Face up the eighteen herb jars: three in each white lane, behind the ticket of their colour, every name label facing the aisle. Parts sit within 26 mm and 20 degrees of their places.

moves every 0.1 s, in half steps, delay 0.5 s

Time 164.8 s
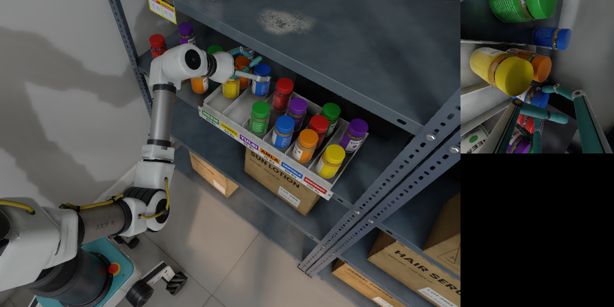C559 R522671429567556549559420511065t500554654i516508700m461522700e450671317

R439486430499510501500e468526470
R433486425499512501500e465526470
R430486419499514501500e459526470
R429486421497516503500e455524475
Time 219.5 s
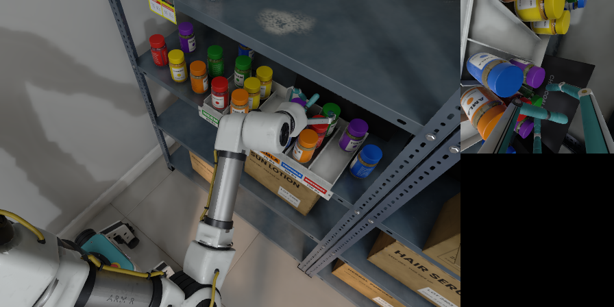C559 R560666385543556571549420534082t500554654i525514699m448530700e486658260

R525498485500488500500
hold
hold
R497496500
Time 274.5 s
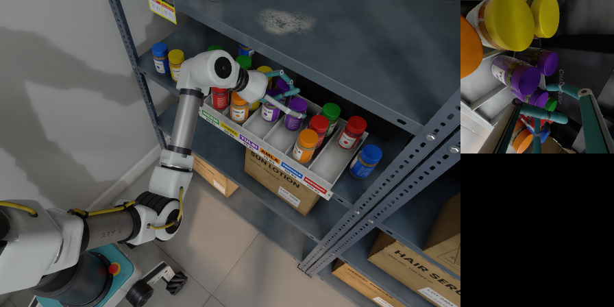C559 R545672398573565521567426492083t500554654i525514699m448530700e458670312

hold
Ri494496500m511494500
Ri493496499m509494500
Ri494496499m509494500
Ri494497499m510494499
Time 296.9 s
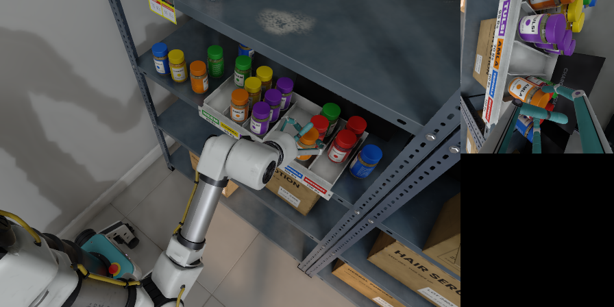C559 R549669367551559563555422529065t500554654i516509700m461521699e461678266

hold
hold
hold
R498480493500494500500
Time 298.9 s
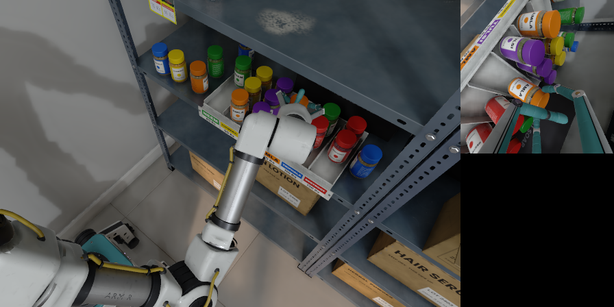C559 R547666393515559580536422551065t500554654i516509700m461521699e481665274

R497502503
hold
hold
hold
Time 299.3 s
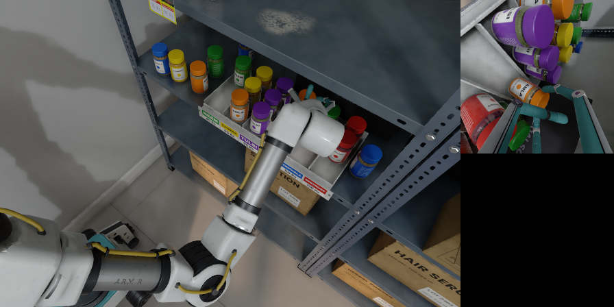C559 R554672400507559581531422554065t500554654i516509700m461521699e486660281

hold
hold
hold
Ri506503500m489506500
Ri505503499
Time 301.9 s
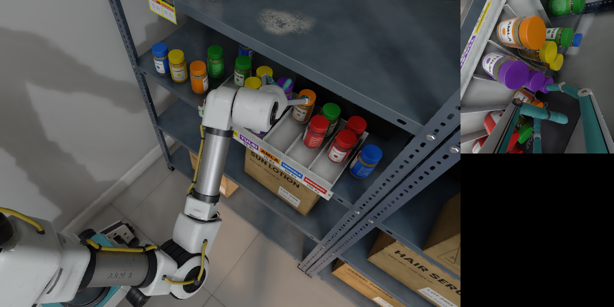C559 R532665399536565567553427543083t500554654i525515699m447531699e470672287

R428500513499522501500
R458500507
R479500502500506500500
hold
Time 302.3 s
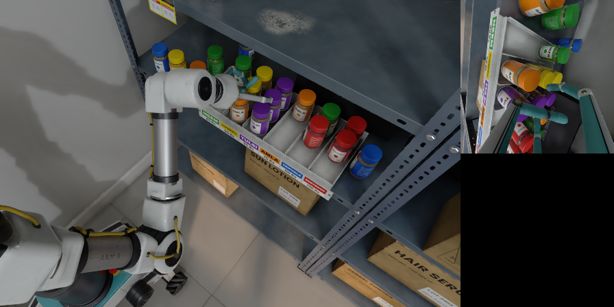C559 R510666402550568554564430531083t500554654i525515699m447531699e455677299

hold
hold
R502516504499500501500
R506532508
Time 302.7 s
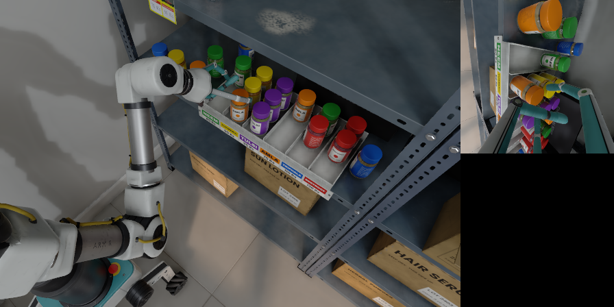C559 R502666403554569548567430525083t500554654i525515699m447531699e449678304

R509538508
R506528505
R503514503
R499504501
hold
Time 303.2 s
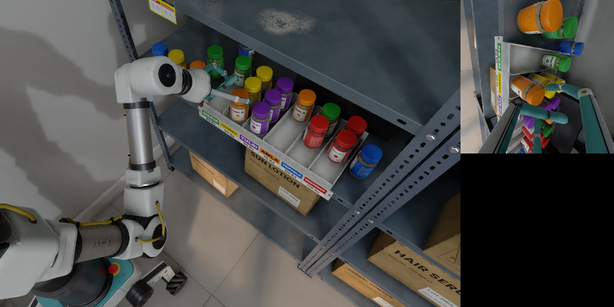C559 R502668404554570547568431525083t500554654i525515699m447531699e448678304

hold
Ri494496500m510494500
Ri494497501m511494500
Ri494497501m511494500
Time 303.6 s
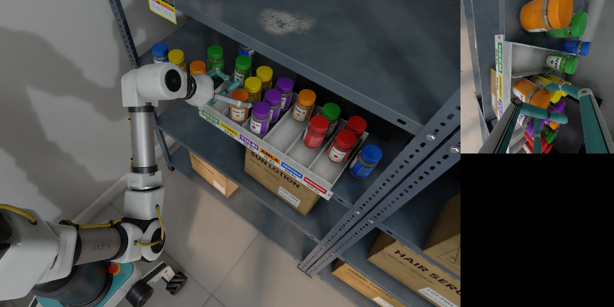C559 R503673405554570547568431525083t500554654i525515699m447531699e448679302

Ri494496500m510494500
Ri494496499m509495500
Ri495497499m510494499
Ri491497498m511493498
Ri490498498
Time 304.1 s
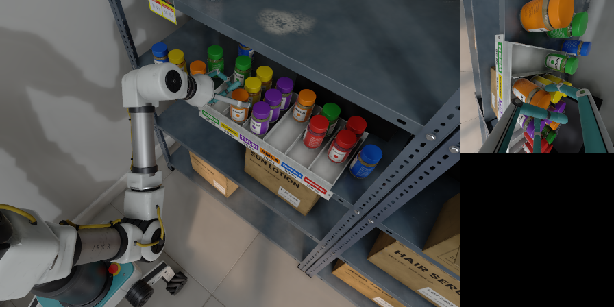C559 R503673405554570547568431525072t500554654i520512700m456525699e448679302

Ri488499498m511494499
Ri487501497
Ri485501497m511496499
hold
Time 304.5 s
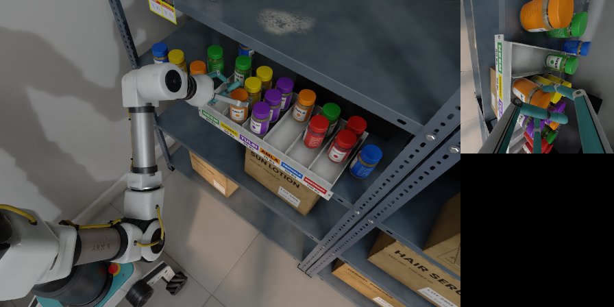C559 R503673405554570547568431525066t500554654i518509700m461522700e448679302

hold
R499480499
R499464499
R497464500
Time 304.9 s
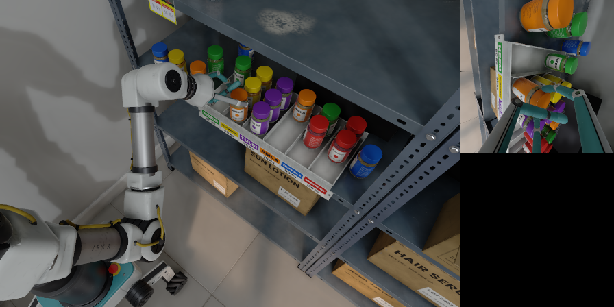C559 R503673405554570547568431525066t500554654i517509700m461522700e448679302

hold
R497490500
hold
hold
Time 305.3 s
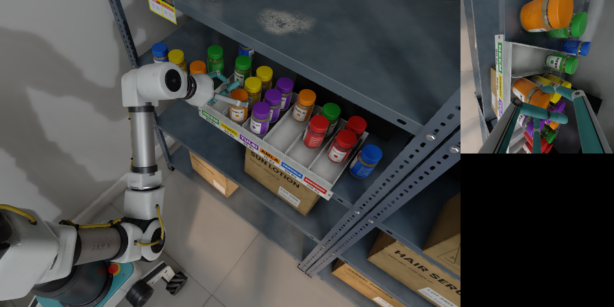C559 R503671404554570547568431525065t500554654i516508700m460521700e448679303

hold
hold
R482488484500502500500
R466482466500504500500
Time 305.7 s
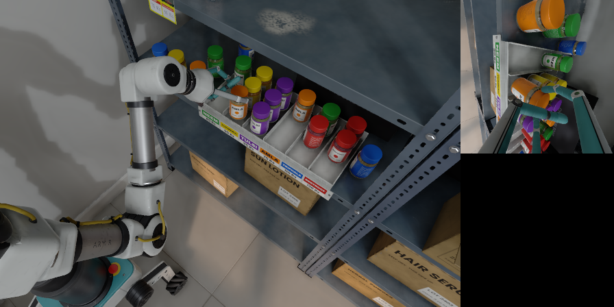C559 R503668405554570547568431525065t500554654i515508700m460521700e449678305

R453480448499508501500
R455482437499510501500
R473486429499514501500e488512475
R496488422497516500500
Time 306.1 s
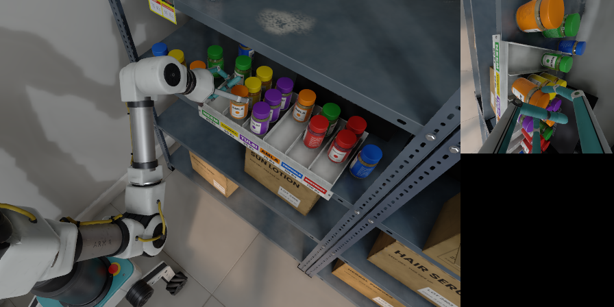C559 R503668404554570547568431525065t500554654i515508700m460521700e449678305

R525490417497518500500
R549494417497518500500
R569496422500518500500
R584498430500518500500
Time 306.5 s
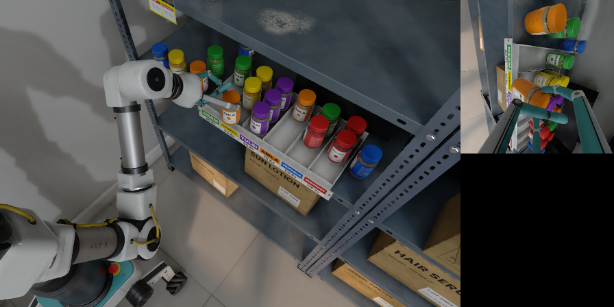C559 R496665394556570544570432521065t500554654i515508700m459521700e444680302

R591500446500520500500e536494473
R595500462499520499500
R593502491500522497500
R587504515500520497500
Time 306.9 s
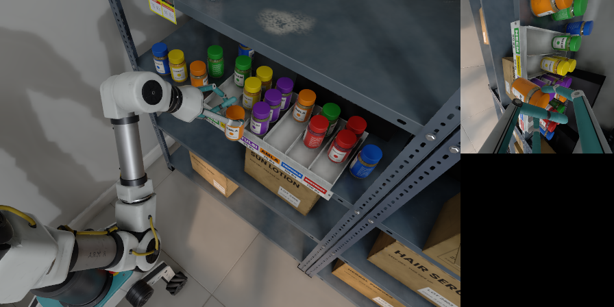C559 R504665379560571537572432515065t500554654i515508700m459521700e446682296

R577508547500520497500
R569508572500520497500
R563512588500518497500e528462573
R560514591501516499500e528460570
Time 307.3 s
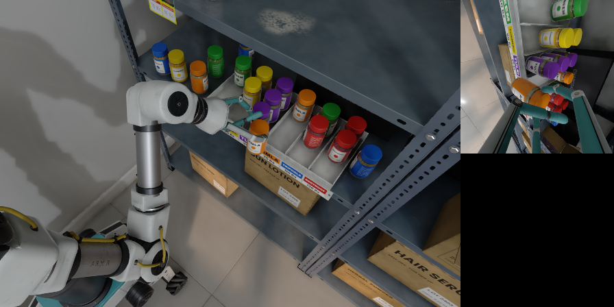C559 R520665371564571530573432506065t500554654i515508700m459521700e452680293

R555518581501514499500e524462560
R548520569501512499500e517468549
R533518544
R516514523501504499500
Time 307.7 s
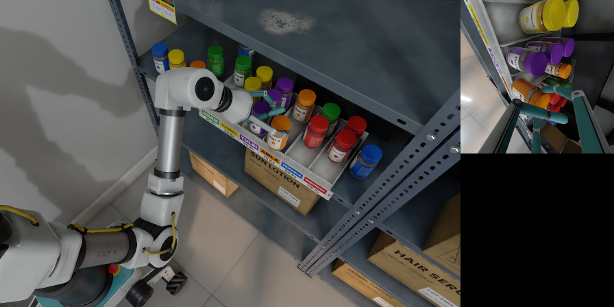C559 R534667381567571522573432497065t500554654i515508700m459521700e457675303

R505506507
hold
R497498500
hold
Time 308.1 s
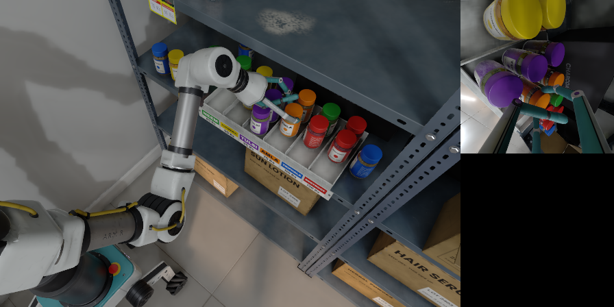C559 R544671394569571516572431492065t500554654i515508700m459521700e460669313

hold
Ri506503500m489506500
Ri505503499
Rm489506500
R499498499i507503500m491506500
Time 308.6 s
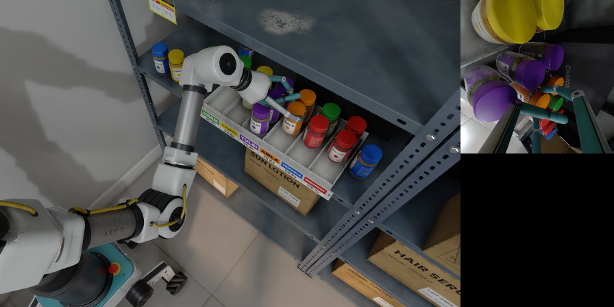C559 R545672395569570516572431491065t500554654i515508700m459521700e460669313

Ri505503500m497503500
Rm500502500
hold
hold
hold
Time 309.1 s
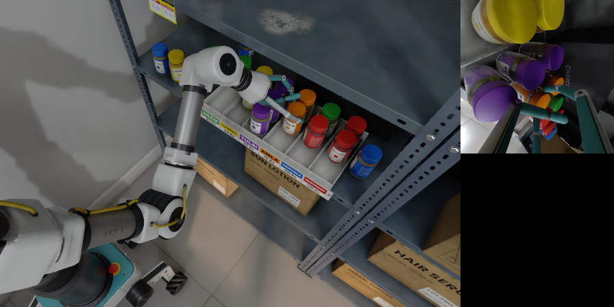C559 R545673395569570516572431491077t500554654i520511699m448527700e460669313

R483488498501494496500
R467478494503488494500
R450472492503478491500
R442470495503470491500
R432476503503460491500
R425480510505454491500
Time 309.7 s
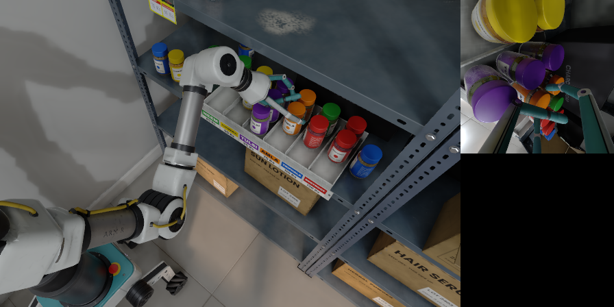C559 R545673394569570517572431491083t500554654i525514700m447530700e460669313

R417486516505446491500
R413488523507440490500e503522421
R411492529507432493500
R409496533508428494500
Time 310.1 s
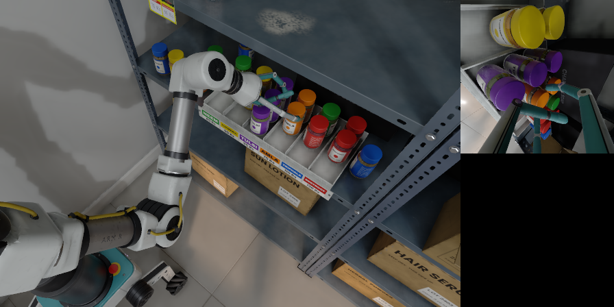C559 R537668394570566527569428500083t500554654i525514700m447530700e458673306

R408498537507424495500
R410500542506422497500
R414500546504420498500
R418502550503420500500
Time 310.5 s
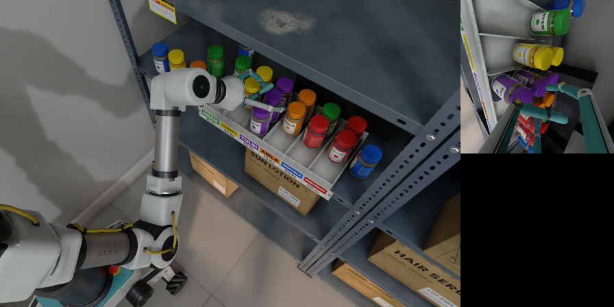C559 R522666399560561551562424519083t500554654i525514700m447530700e457678293

R423502551501420501500
R427502555501420501500
R433502555499424501500
R440500553499428501500
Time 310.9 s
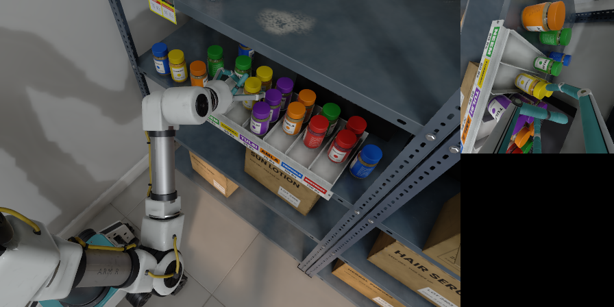C559 R505666408533558574546421541083t500554654i525514700m447530700e463677282

R447498549499436501500
R454498544497444500500
R462498535497456500500
R469498528497468500500
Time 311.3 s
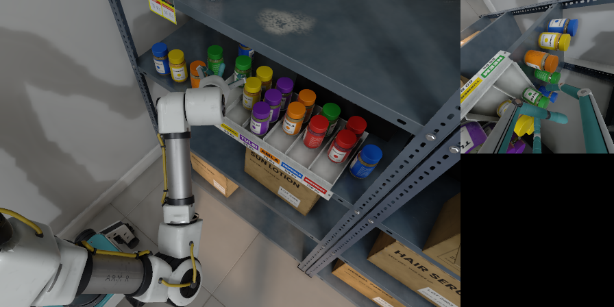C559 R489667417496557582522421557083t500554654i525514700m447530700e476668281

R481498518499480499500
hold
hold
hold
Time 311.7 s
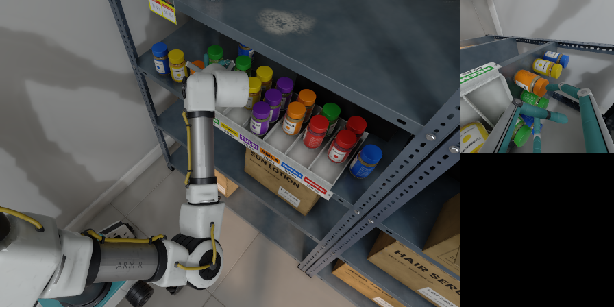C559 R479667425466558574500421562083t500554654i525514700m447530700e484660291

R496516502500502500500
R492534506
R489540506
R492528506501502501500
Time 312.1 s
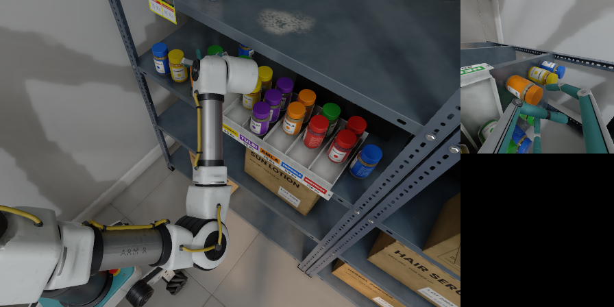C559 R475667428458559569492422562083t500554654i525514700m447530700e485657295

R494514503
hold
hold
hold
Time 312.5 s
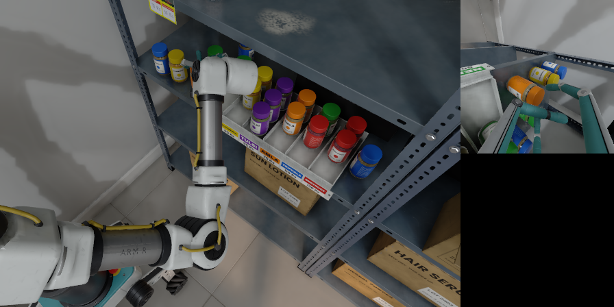C559 R475671429458559569492422562083t500554654i525514700m447530700e483659294

Ri494497500m510495500
Rm511494500
Ri494497500m511494500
Ri494496500m511494499
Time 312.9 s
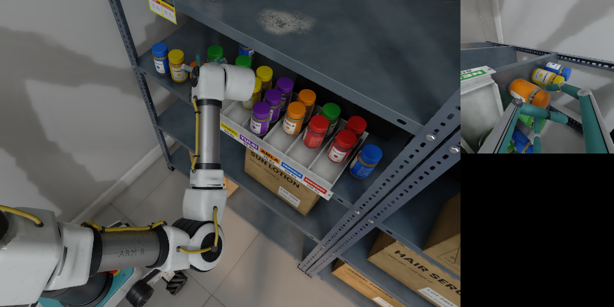C559 R474674429458558570493422562083t500554654i525514700m447530700e482660294

Ri494497500m510494500
Ri495497500m511494499
Ri492497499m511494499
Ri490497498m511495499
Ri487498497m512495499
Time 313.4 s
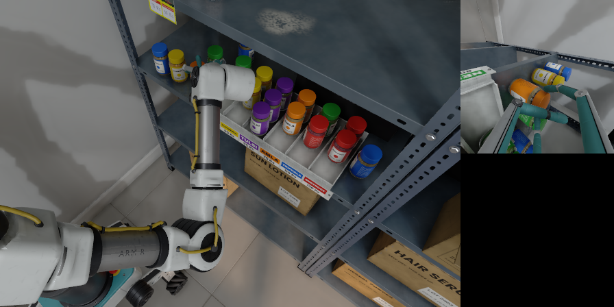C559 R474674429458558570493422562069t500554654i518511700m458524700e482660294

Ri486499496
Ri486500496m512496498
Ri485501496m513497498
hold
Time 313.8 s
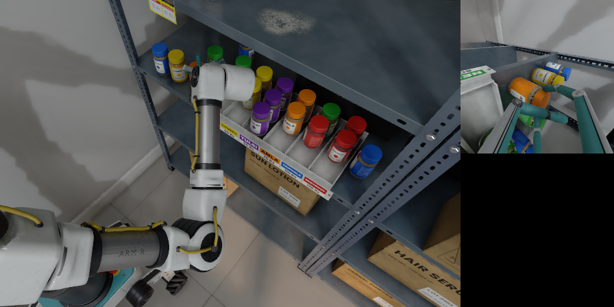C559 R474674429458558570493422562065t500554654i518508701m462521700e482660294

R499496499
R497488500
R497478500
R497478500
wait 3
R490494488500504500500
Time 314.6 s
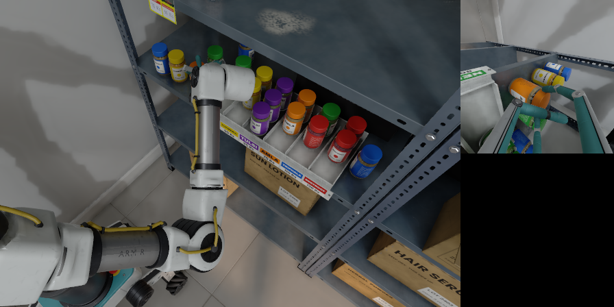C559 R474673429458559570493422562065t500554654i516509700m461522700e482660294

R479492475500510500500
R470490459500518500500
R464488448500526500500
R464488439500530500500e466542433
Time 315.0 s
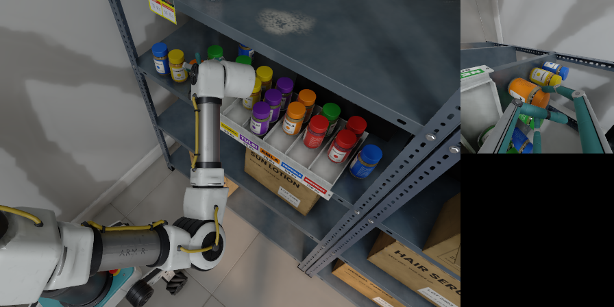C559 R474672429458559570493422562065t500554654i516509700m461522700e483659294

R463486433500534500500
R473486429500538500500
R483486427500544500500
R497486427500546500500
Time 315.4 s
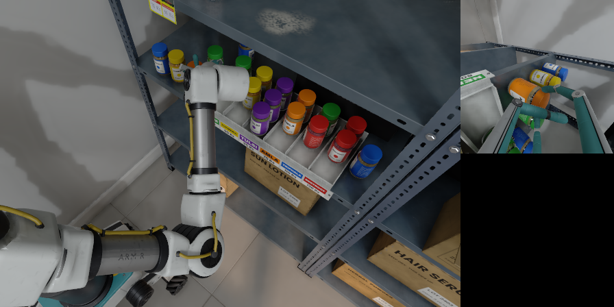C559 R472671425463559572498422562065t500554654i516509700m461522700e481663287

R510488427500548500500
R526488428501552499500
R538490429501554499500
R550490429501556499500
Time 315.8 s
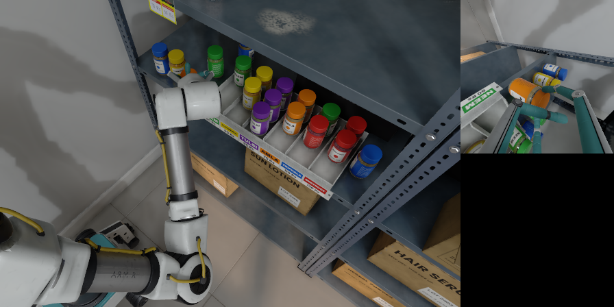C559 R467669414479559578511422562065t500554654i516509700m461522700e473671276

R561490431500556500500
R570488434499556499500
R575486436499558499500
R581484439499558499500
